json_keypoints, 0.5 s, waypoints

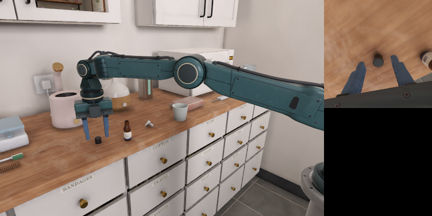R 630 -233 32, 0 0 -100, -91 -41 0, 50. Camera 383 370 350, 5 -94 -34, -100 -5 0
{"arm": {"points": [630.3, -233.4, 151.6, 661.5, -218.8, 31.5, 598.2, -247.7, 31.8]}}

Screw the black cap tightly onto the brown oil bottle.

{"arm": {"points": [629.9, -233.2, 136.8, 644.9, -226.1, 16.8, 614.1, -240.1, 16.8]}}
